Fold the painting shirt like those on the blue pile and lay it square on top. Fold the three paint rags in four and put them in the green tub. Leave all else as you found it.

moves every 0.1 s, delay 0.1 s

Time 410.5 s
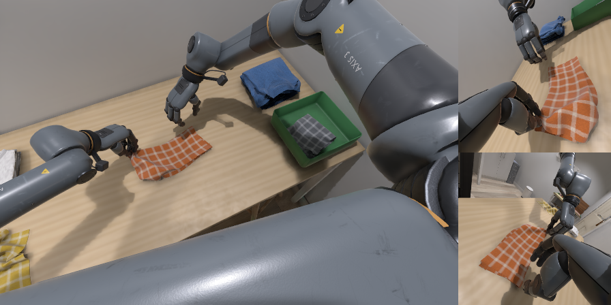C563 R466645352500600499423500436038t517519623i526574624m506574625r485574621e541548328 L423649326500600500462500408000t517460624i524444624m506447626r487452621e378573226

hold
hold
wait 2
R501500501
hold
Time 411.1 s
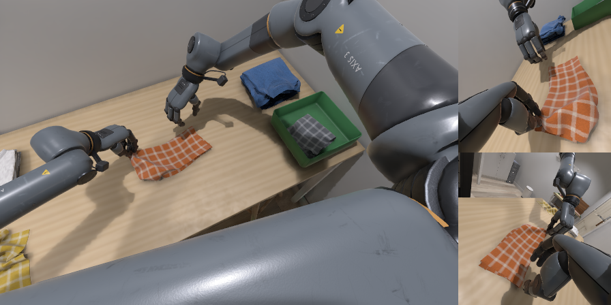C563 R466645352500600499423500436038t517519623i526574624m506574625r485574621e541548328 L423649326500600500462500408000t517460624i524444624m506447626r487452621e378573226

hold
hold
R497505497t500499500i500501500m500501500r500501500 L501502501499501500500
R494510494 L503504503
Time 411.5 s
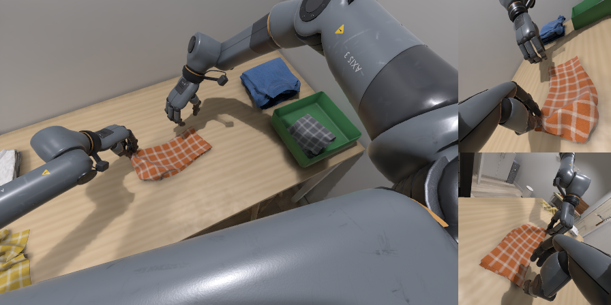C563 R467646353500600499423500436038t517519623i526574624m506574625r485574621e541549328 L423649326500600500462500408000t517460624i524444624m506447626r487452621e378573227

R493515493501500500500 L504505504500501500500
R493517494 L505505504
R495518495 L505505504500501500500
R495518496 L505505504500502500500
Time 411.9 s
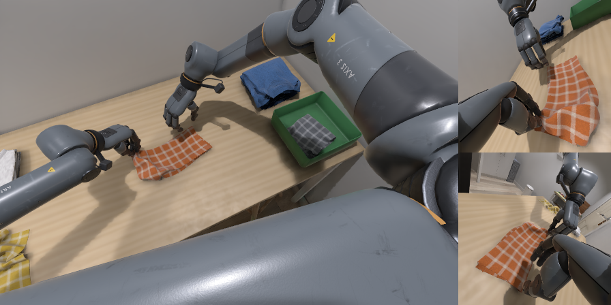C563 R464651350500600500423500437040t517519623i526575624m506575625r485575621e539552328 L425651328500600500460500408000t517460624i524445624m506447626r487452621e379575229

R497517497 L504505504
R497514498 L503504504500501500500
R499508499501500499500 L502503502
hold
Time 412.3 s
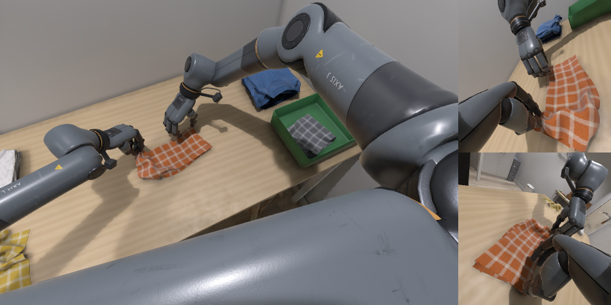C563 R462659349500600500423500437040t517518623i526575624m506575625r485575621e536559326 L427654330500600499458499409000t517460624i524445624m506447626r487452621e380577231

R500500500500500500500
hold
hold
R500504499
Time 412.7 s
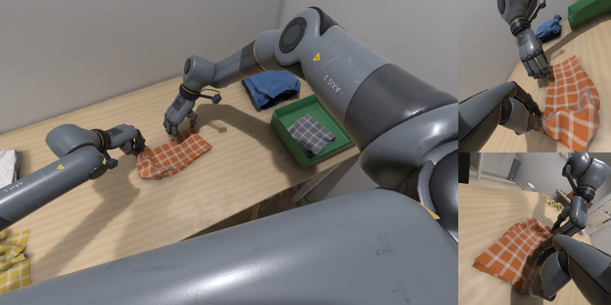C563 R462659349501600500423501436040t517518623i526575624m506575625r485575621e536559326 L427654330500600499458499409000t517460624i524445624m506447626r487452621e380577231

R500508499
R500510498
R500509499
R500506499
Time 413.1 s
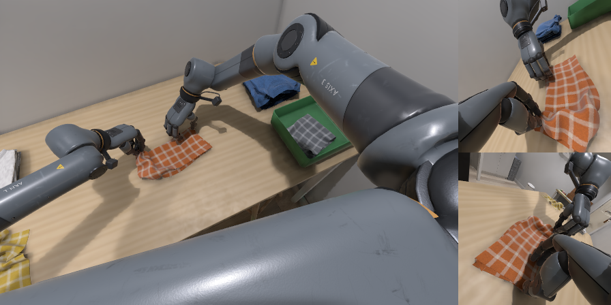C563 R462662348501600500423501437040t517518623i526575624m506575625r485575621e535562325 L427654329500600499458499409000t517460624i524445624m506447626r487452621e380577231

hold
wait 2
R500500500
R500502500
R500503500
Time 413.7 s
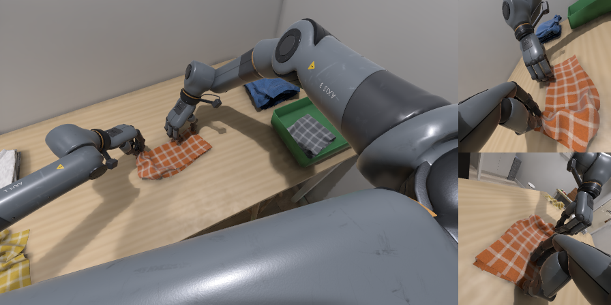C563 R462663348500600500423501437040t517518623i526575624m506575625r485575621e535563325 L427654329500600499458499409000t517460624i524445624m506447626r487452621e380577231

R500504500
hold
Rm500501500
Ri500501501 L500500501
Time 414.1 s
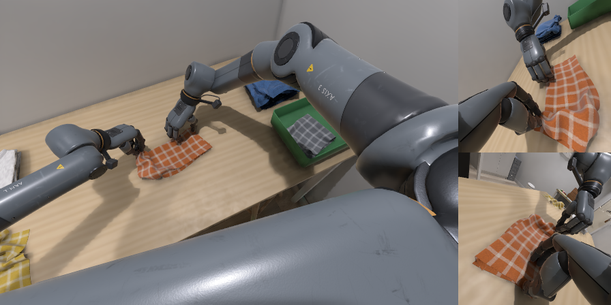C563 R462664348500600500423500437039t517518623i526574624m506574624r485575621e535564325 L427654330500600500458499409000t517460624i524445624m506447626r487452621e380577231

hold
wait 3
R500504500500500500500
R501504500499500501500
hold
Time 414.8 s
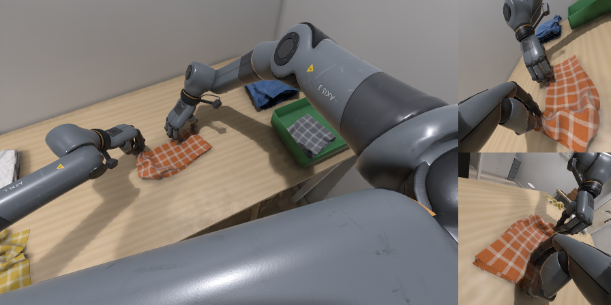C563 R462664348499600500423499436040t517518623i526574625m506575624r485575621e535565325 L427654330500600500458499409000t517460624i524445624m506447626r487452621e380577231

Ri500502500
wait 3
R500503500500500500500
hold
R500504500t500500501
Rt499500501
hold
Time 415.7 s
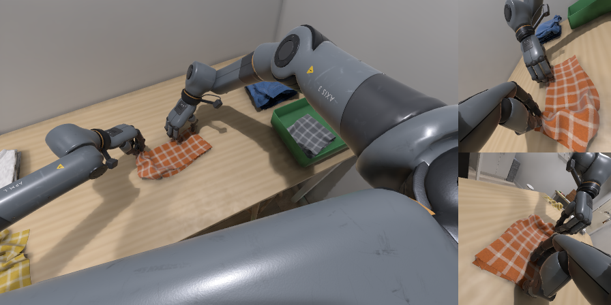C563 R462664349499600499423498437040t517519624i526575625m506575624r485575621e535565325 L427654330500600500458500409000t517460624i524445624m506447626r487452621e380577232

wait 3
Rt499505500i500497500m500496500r500496500
R501504499t499506499i500495500m500495500r500495500
hold
Rt500506499i500495500m500495500r500495500
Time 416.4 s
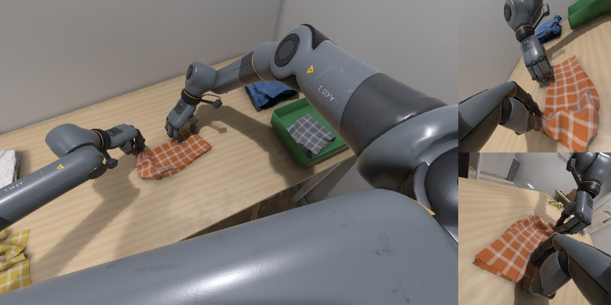C563 R462664349499600499423499437034t516521624i526572625m506572624r485571621e535564325 L427654330500600500458499409000t517460624i524445624m506447626r487452621e380577231

Ri500495500m500495500r500495500
Ri500495500r500495500
Rt500503500i500495500m500495500r500495500
Rt500503500i499495500m500495500r500495500
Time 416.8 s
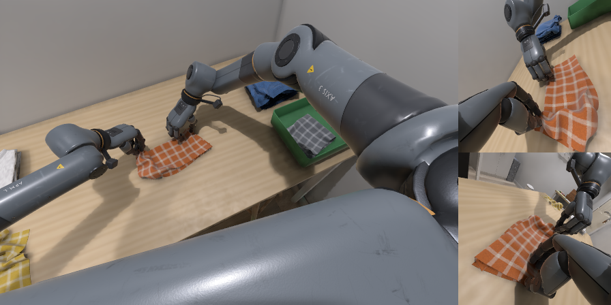C563 R462664348499600499423498437026t516525623i525569625m506567624r486566621e535565325 L427654330500600500458500409000t517460624i524445624m506447626r487452621e380577231

Rt500504500i499495500m500495500r500495500
Ri499494500m500495500r500495500
Rt501504500i499494500m500495500r500495500
Rt501504500i499494500m500495500r500495500
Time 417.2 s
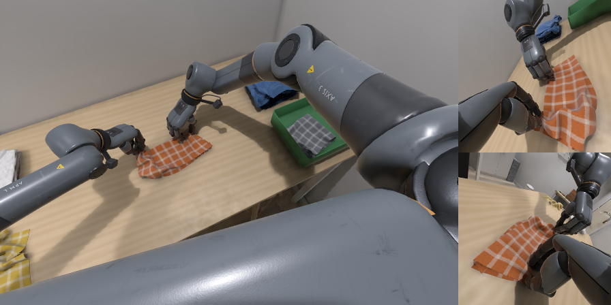C563 R462664348499600499423498437018t516527623i525564625m506561625r486560621e535565325 L427654330500600500458500409000t517460624i524445624m506447626r487452621e380577231

Rt501505500i499493499m500495500r500495500
Rt500505500i499493499m500495500r500495500
Rt500505500i499493499m500495500r500495500
Rt500506500m500495500r500495500
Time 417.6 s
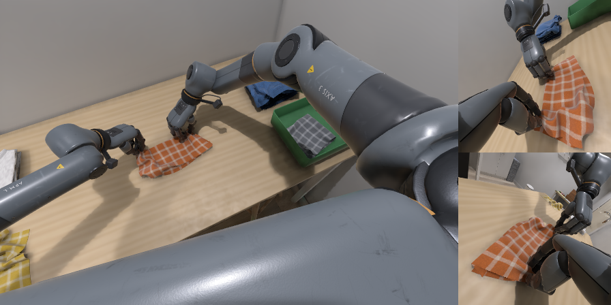C563 R462664348499600499423498437008t517531624i524557625m506554625r487554621e535564325 L427654330500600499458499409000t517460624i524445624m506447626r487452621e380577231

Rt500501500i499494500m500495500r500495500
Ri499495500m500494500
Ri499494499
Rt501512497i500495498m500497498r500499500
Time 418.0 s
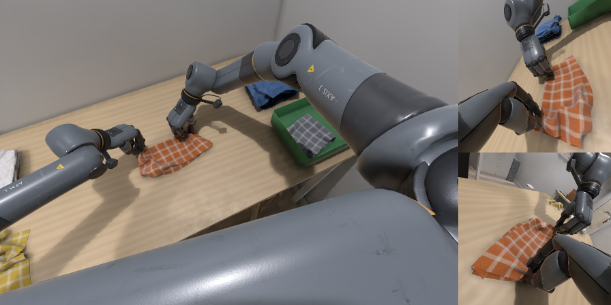C563 R462664348499600499423499437003t517531624i524551625m506550626r487548621e535564325 L427654330500600500458500409000t517460624i524445624m506447626r487452621e380577231

R501504500t502523493i499490495m500495496
Rt503532488i499486493m500493495
Rt503531488
hold
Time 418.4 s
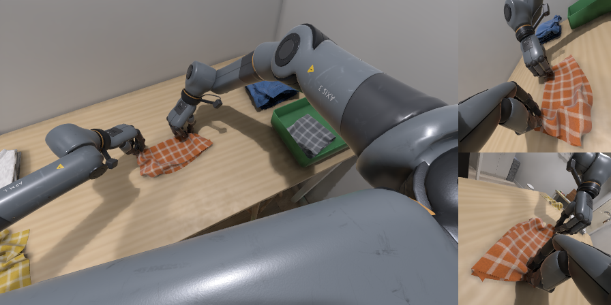C563 R462664349499600499423499437000t517534624i524551625m506550625r487548621e535564325 L427654330500600499458499409000t517460624i524445624m506447626r487452621e380577231

Ri499484493m500491495
Ri499483493m500490495
hold
hold
Rt503530487i499483492
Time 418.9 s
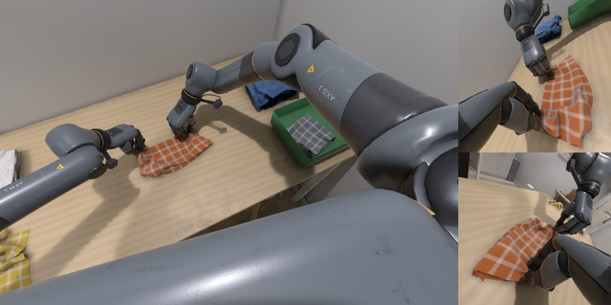C563 R462664349499600499423499437000t517535624i524551625m506550625r487548621e535564325 L427654330500600499458499409000t517460624i524445624m506447626r487452621e380577231

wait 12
R501500498 L500498501500501500500
R502494497 L501496501
R503486497500502500500 L503492501500502500500
R504478497500503499500 L505489500501502500500
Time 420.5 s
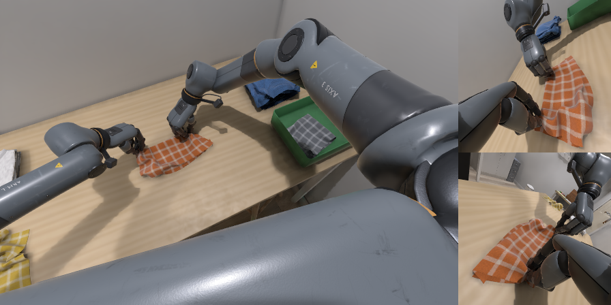C563 R463662348499600499422499437000t517535624i524551625m506550625r487548621e536563325 L427652330500600499457499410000t517460624i524445624m506447626r487452621e380577231

R508475496500503499500 L506487500500503500500
R510476496499504499500 L508485500500504499500
R511477496499505500500 L509483500499504499500
R512477496499505500500 L510483499499504500500
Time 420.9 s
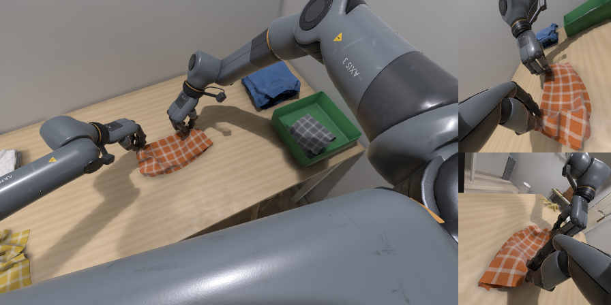C563 R466652346500600499419500441000t517535624i524551625m506550625r487548621e542552328 L430647330501600500453500412000t517460624i524445624m506447626r487452621e379574232

R514478495498504500500 L512482499499504500500
R516480495498504500500 L513481497499504499500
R517481495499505499500 L513481497499504499500
R516481495499505499500 L513483496499504500500
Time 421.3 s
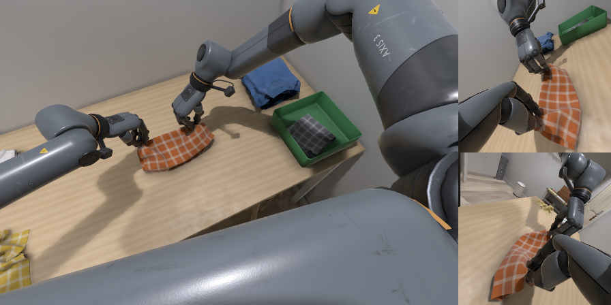C563 R473642344501600498415499448000t516535624i524551625m506550625r487548621e553540329 L436638329501600498447499415000t517460624i524445624m506447626r487452621e377569234

R516483493498504499500 L514484497499504500500
R517485493498504499500 L515485497498504499500
R518485493498504500500 L516485496498504499500
R519485493498504500500 L516486495499504499500
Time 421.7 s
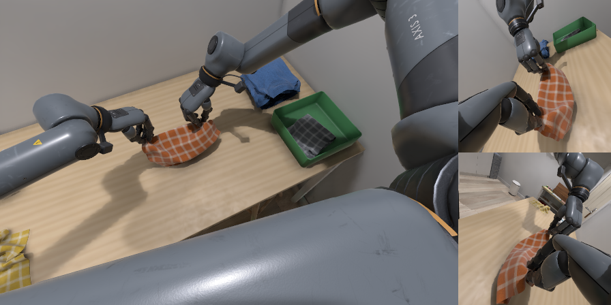C563 R480635341501600496412499453000t516535624i524551625m506550625r487548621e562532327 L442631327502600496442497419000t517460624i524445624m506447626r487452621e377567236

R519486492498504499500 L517487495499503499500
R519487491498504499500 L516488495498503499500
R519488490498504499500e523491492 L517488495498503499500
R519489490498503499500e524495492 L518489495499503499500
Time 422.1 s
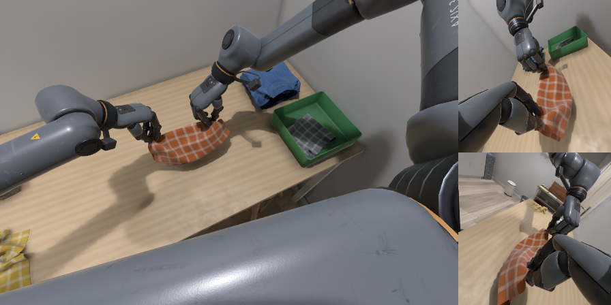C563 R489629338502600493409499459000t516535624i524551625m506550625r487548621e571527324 L449626325503600494438497421000t517460624i524445624m506447626r487452621e378567239

R519491491499503499500e522497492 L517490495499503499500
R517492492499503499500e519496492 L515492495499503500500
R513494493499502499500e515498493 L512494496499502500500
R509496495499501499500 L508496496
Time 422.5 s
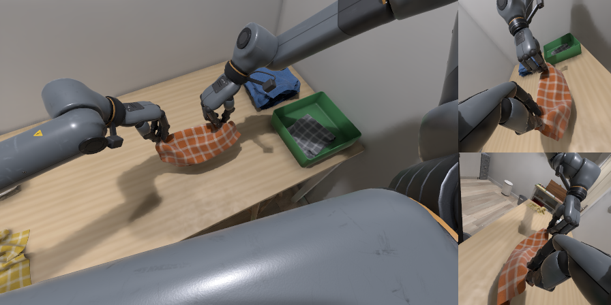C563 R496625334503600492407499463000t516535624i524551625m506550625r487548621e580526321 L456622323503600492435496424000t517460624i524445624m506448625r487452621e378567242

L504498498
Lm500505498
hold
hold
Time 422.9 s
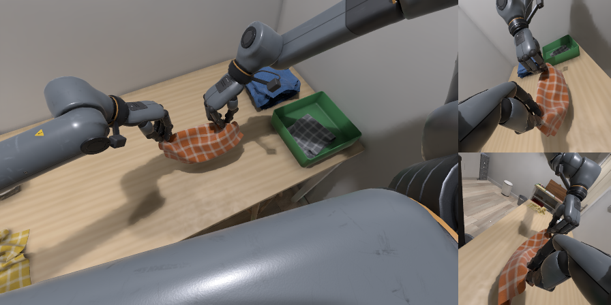C563 R497624333503600492407500463000t516535624i524551625m506550625r487548621e581525320 L457622322503600492435496424000t516458623i524444624m506454622r487452621e378567242

hold
Li499515494
hold
hold
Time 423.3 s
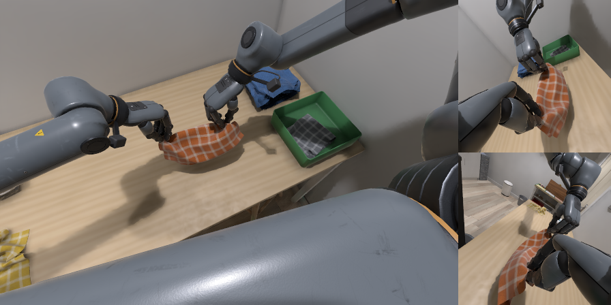C563 R497625333503600491407500463000t516535624i524551625m506550625r487548621e581525320 L457622322503600492435496424000t516458623i524444624m506454623r487452621e378567242

hold
hold
hold
hold
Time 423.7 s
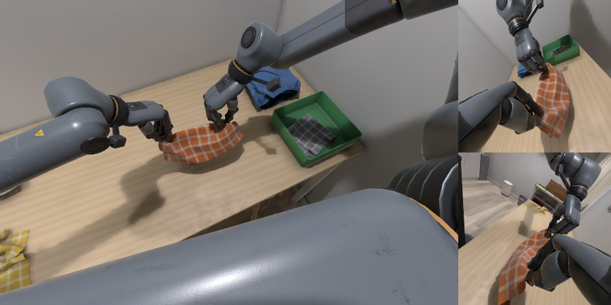C563 R497625333503600491407500463000t516535624i524551625m506550625r487548621e581525320 L457622322503600492435496424000t516458623i524444624m506454623r487452621e378567242

hold
hold
hold
hold
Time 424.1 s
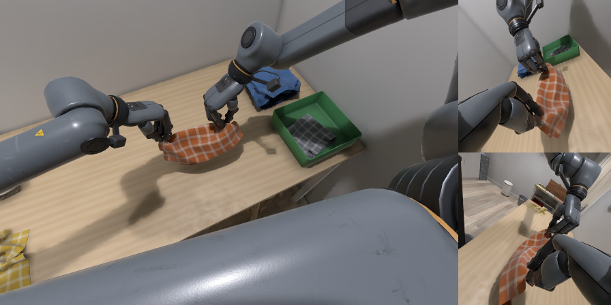C563 R497625333503600491407500463000t516535624i524551625m506550625r487548621e581525320 L457622322503600492435496424000t516458623i524444624m506454623r487452621e378567242

hold
hold
R500503502 L499503501
R499506504 L499507503
R498510506 L498512506
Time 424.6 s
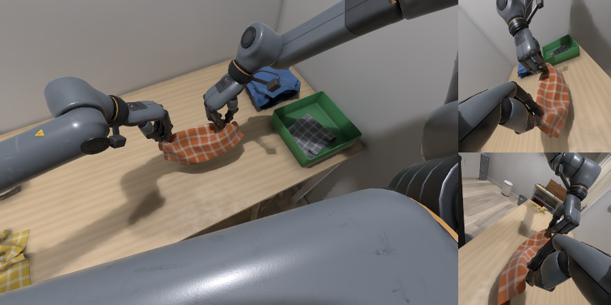C563 R497625334503600492407500463000t516535624i524551625m506550625r487548621e581526320 L457622322503600492435496424000t516458623i524444624m506454623r487452621e378568242

R497513507 L497515508500501499500
R497515509 L496517509
R496516511 L496518510
R496517512501501500500 L496518512
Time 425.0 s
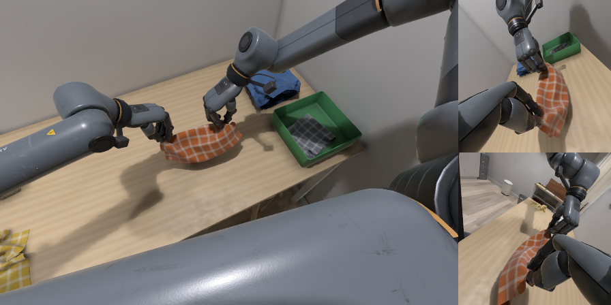C563 R495631337503600491407500463000t516535624i524551625m506550625r487548621e577531323 L455629326504600492434496425000t516458623i524444624m506454623r487452621e380572244

R496517513 L495518512
R495517513 L495518513501500501500
R495517513501500500500 L495518513
R495516514502500500500 L495517513501500500500e505505508
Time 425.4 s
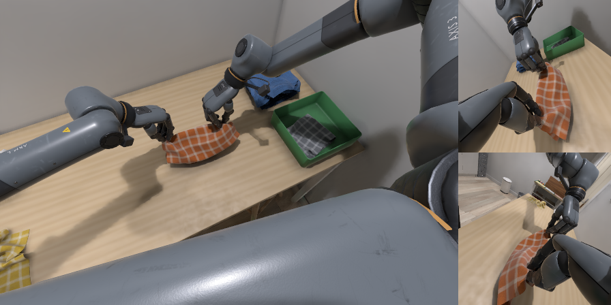C563 R494638342503600492407500464000t516535624i524551625m506550625r487548621e574536325 L453636331503600492434496425000t516458623i524444624m506454623r487452621e382575246

R495516515502500501500 L495516514502500500500
R495516514 L495516515502500501500
R495516514502500501500 L494516514
R495515515 L494515515502500501500
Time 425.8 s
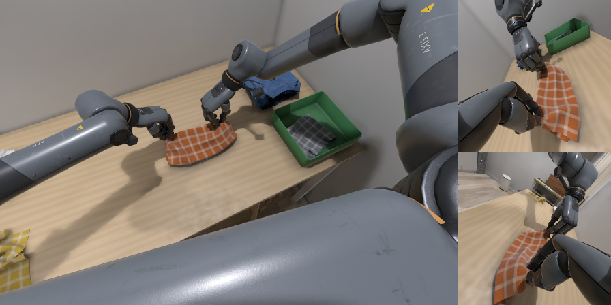C563 R491645349502600493407500464000t516535624i524551625m506550625r487548621e570543327 L451644337503600494434497425000t516458623i524444624m506454623r487452621e384578250

R494515515502500500500 L495516515
R494515515503500501500 L494516514503500501500
R494515515503500501500 L494516515
R495516514503500501500 L494516514503500501500
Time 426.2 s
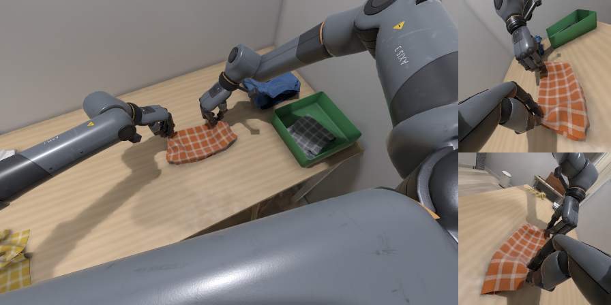C563 R489653356501600497407500464000t516535624i524551625m506550625r487548621e564552328 L448651344501600497434498425000t516458623i524444624m506454623r487452621e388582254

R495516513 L496515513
R496515511502500501500 L496515510502499501500
R497514508 L497514508
R498511505501500500500 L498512505501500500500
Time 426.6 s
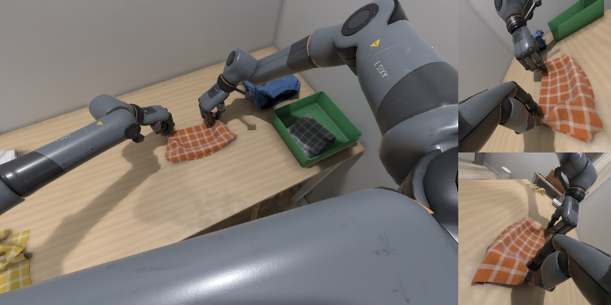C563 R486660361500600499407499464000t516535624i524551625m506550625r487548621e559559328 L446658350500600500435500424000t516458623i524444624m506454623r487452621e391585257

R498508503 L498509503
R499505501
L500502500
hold
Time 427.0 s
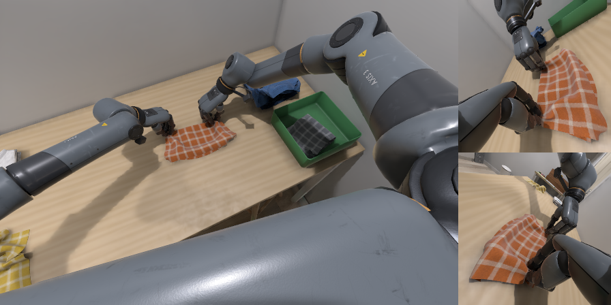C563 R486663363500600500407500464000t516535624i524551625m506550625r487548621e558562327 L446661351500600500435500424000t516458623i524444624m506454623r487452621e392586257

hold
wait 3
R500501500
L500501500
R500502500
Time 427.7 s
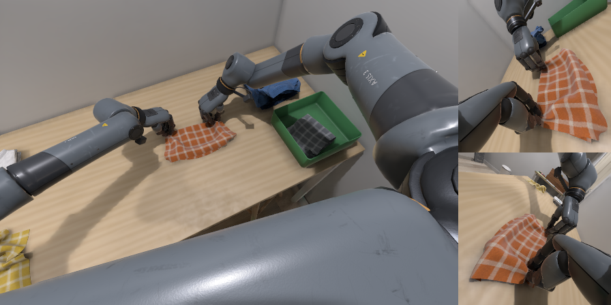C563 R486663363500600500407500464000t516535624i524551625m506550625r487548621e558562327 L446661351500600500435500424000t516458623i524444624m506454623r487452621e392586257

hold
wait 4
R500501500 L500501500
R500502500
hold
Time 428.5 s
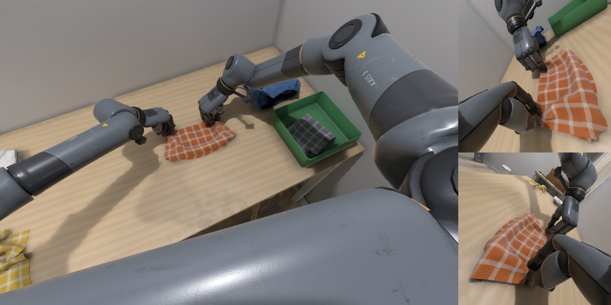C563 R486664363500600500407500464000t516535624i524551625m506550625r487548621e557562327 L446662351500600500435500424000t516458623i524444624m506454623r487452621e393586257

hold
Rt504529488i499483493 Lm500503498
R502501501t503518493i499493497m500499498r499507501 L499500499t502485493i499507497m500495500r499493501
R503501501t501497499i501512501m500513500r498520502 L498500498t501507499i501492500m500484502r498480502
R504501501t501482500i502525501m500522500r497530501 L498500498t501520501i502483500m500474503r498479500
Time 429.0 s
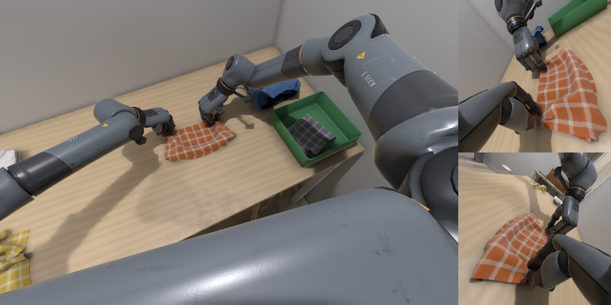C563 R486664363500600500407500464000t516535624i524550625m506551625r487549621e558562327 L446662351500600500435500424000t516458623i524444624m506454622r487451621e392586257

R504501501t501478500i502525500m500526499r498520499 L498500498t500526501i502483500m500477502r498480499
R503501501i502521498m500517499 L498500498i501486500m500485500r499490499
R503501501t500492500i502517497r500504499 L498500498t500510499i501495500m500489499r499493499
R503501501t500498500i501513497m500502500 L498500498t500503500m500495500
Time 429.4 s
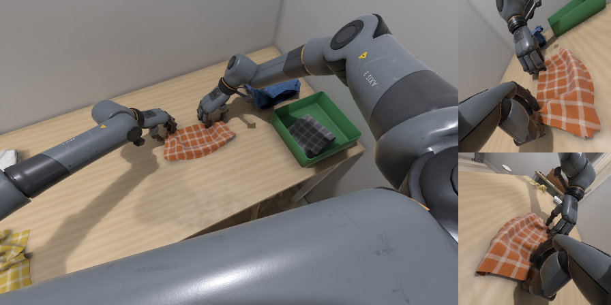C563 R487664363500600500407500464044t517516623i526576624m506577624r485575621e558563327 L445662350500600500435500424038t517481624i526425624m506428624r485427621e391586256

R504500502r500503500 L498500498m500498500r500498500
R504499501i500497501 L499500498
R503500501i499493502 L499500497t500499500m500501500
R503501501 L498500497
